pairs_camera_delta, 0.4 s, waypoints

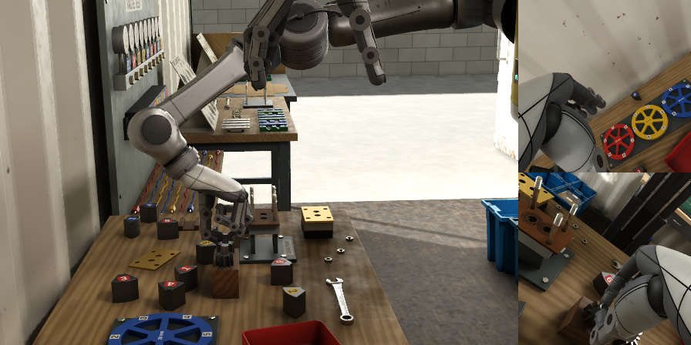R -59 118 1220, 4 96 26, 100 -5 1, 0, tips 18 39 122, 19 61 123, 7 48 68, -11 46 60. L 61 -104 726, 2 97 25, 100 -2 1, 104, tips 9 10 133, 25 -112 135, 6 -113 135, -11 -113 131. Base. Camera 1349, -2 -97 -25

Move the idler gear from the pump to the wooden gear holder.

R: position x=+0 y=+0 z=+0 grip=+3 thumb thumb_x=+0 thumb_y=-3 thumb_z=+0 index index_x=+0 index_y=+2 index_z=+0 middle middle_x=+0 middle_y=-1 middle_z=+0 ring ring_x=+0 ring_y=+0 ring_z=+0 | L: position x=+0 y=+0 z=+0 rotation rx=-0.1 ry=+0.0 rz=+0.0 | base forward=+0 left=+0 turn_left=+0.0
